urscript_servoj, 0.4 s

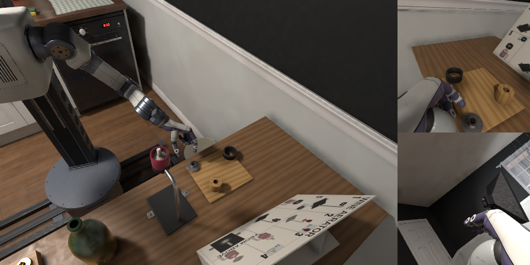R joints 83 17 -50 125 11 -70 130, 469 90 611, 35 94 5, 84 -33 43, 96, tips 15 -12 123, 21 106 124, 4 106 125, -13 107 122, -28 104 102. L joints -14 31 30 116 2 -72 97, 442 585 80, 67 5 -74, 7 -100 0, 30, tips 15 -16 125, 15 -78 126, 6 -43 74, -10 -40 66, -21 -39 60. Torso joints 645. Camera 962 462 780, -64 21 -74, 29 96 2
servoj([1.4481, 0.2913, -0.8759, 2.1860, 0.1842, -1.2149, 2.2621]) # right
rq_move(0) # right
set_thumb([0.015, -0.012, 0.123]) # right
set_index([0.021, 0.106, 0.124]) # right
set_middle([0.004, 0.106, 0.125]) # right
set_ring([-0.013, 0.107, 0.122]) # right
set_little([-0.028, 0.104, 0.102]) # right
servoj([-0.2500, 0.5340, 0.5236, 2.0280, 0.0380, -1.2555, 1.6846]) # left
rq_move(176) # left
set_thumb([0.015, -0.016, 0.125]) # left
set_index([0.015, -0.078, 0.126]) # left
set_middle([0.006, -0.043, 0.074]) # left
set_ring([-0.010, -0.040, 0.066]) # left
set_little([-0.021, -0.039, 0.060]) # left
set_torso([0.645])

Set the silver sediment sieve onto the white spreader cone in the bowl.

servoj([1.4480, 0.2921, -0.8753, 2.1867, 0.1846, -1.2150, 2.2622]) # right
servoj([-0.2091, 0.5171, 0.4864, 1.8943, 0.0020, -1.1443, 1.6858]) # left
rq_move(217) # left
set_thumb([0.015, -0.024, 0.124]) # left
set_index([0.015, -0.068, 0.125]) # left
set_middle([0.006, -0.043, 0.075]) # left
set_ring([-0.011, -0.040, 0.066]) # left
set_little([-0.022, -0.039, 0.059]) # left
